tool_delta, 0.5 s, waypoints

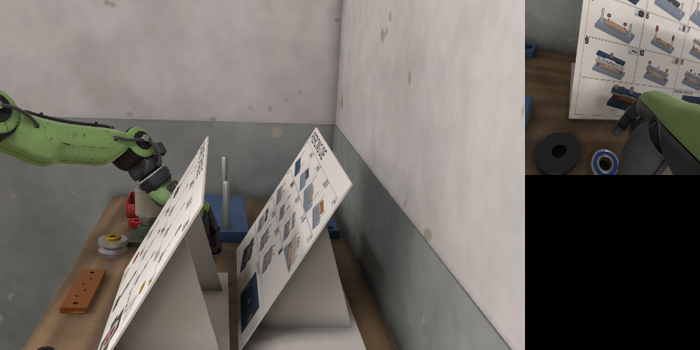R -114 479 1309, 11 97 22, 90 0 -45, 44, tips 15 6 124, 15 87 125, 7 44 74, -10 40 66. Base. Camera 518, 1 25 97, 100 -3 0

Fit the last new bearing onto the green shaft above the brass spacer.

R495502514501500495493t500505500i500493500m500500500r500500500 B500500500
